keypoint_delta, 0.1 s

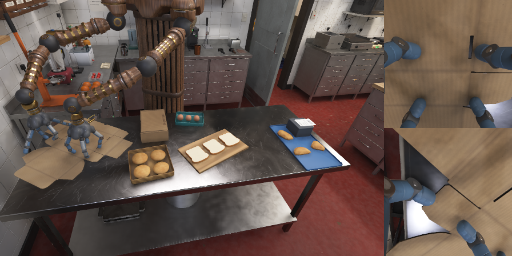R -822 832 975, 19 98 -8, 90 -21 -39, 50, tips 0 -37 166, 144 0 159, 0 32 163, -146 0 157. L -572 822 893, -1 100 0, 93 1 37, 112, tips 0 64 178, 65 1 179, 0 -67 179, -64 1 178. Base. Camera 1723, 2 59 81, 100 -4 0

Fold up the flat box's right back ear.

R486497504548494480517485494t500507497i502500498m500500500r500500500 L499520502506499502498500497t500500500i501493502m500498501r496496503 B500500500
